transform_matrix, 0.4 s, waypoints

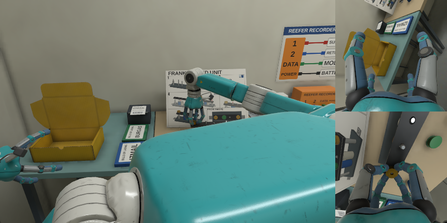R 620 -153 77, 0 0 -100, -73 68 0, 20, tips 0 -16 122, 18 0 122, 0 18 123, -16 0 122. L 373 426 182, 69 -62 -37, -71 -68 -19, 126, tips 0 73 123, 73 0 123, 0 -73 123, -73 0 123. Base. Camera -232 238 532, 88 -27 -40, -31 -95 -3
right matrix: -0.683 -0.731 0.000 0.620 -0.731 0.683 -0.001 -0.153 0.001 -0.001 -1.000 0.077; gripper: 0.020; thumb: 0.000 -0.016 0.122; index: 0.018 0.000 0.122; middle: 0.000 0.018 0.123; ring: -0.016 0.000 0.122
left matrix: 0.136 -0.710 0.691 0.373 -0.394 -0.678 -0.620 0.426 0.909 -0.188 -0.372 0.182; gripper: 0.126; thumb: 0.000 0.073 0.123; index: 0.073 0.000 0.123; middle: 0.000 -0.073 0.123; ring: -0.073 0.000 0.123
base: 0.000 0.000 0.000

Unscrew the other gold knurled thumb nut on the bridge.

right matrix: 0.140 -0.990 0.002 0.621 -0.990 -0.140 -0.007 -0.155 0.007 -0.001 -1.000 0.078; gripper: 0.005; thumb: 0.000 -0.003 0.115; index: 0.000 0.000 0.112; middle: 0.000 -0.003 0.111; ring: 0.002 0.000 0.112
left matrix: 0.135 -0.710 0.691 0.373 -0.394 -0.678 -0.620 0.426 0.909 -0.188 -0.372 0.182
